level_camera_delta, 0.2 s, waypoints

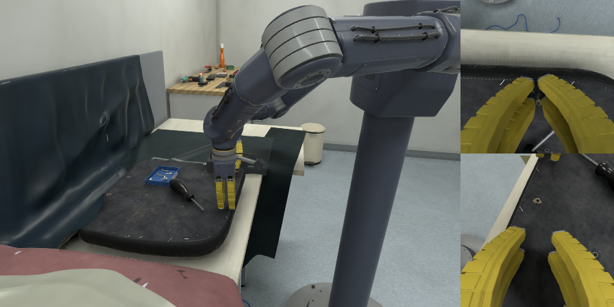R -3 468 954, 1 64 -77, -100 -2 -4, 31. L -4 477 750, 5 100 0, -5 0 -100, 4. Camera 563, 0 39 92, 100 -1 0

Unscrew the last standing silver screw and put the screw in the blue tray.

R501506500500500499499 L500503501500500500496
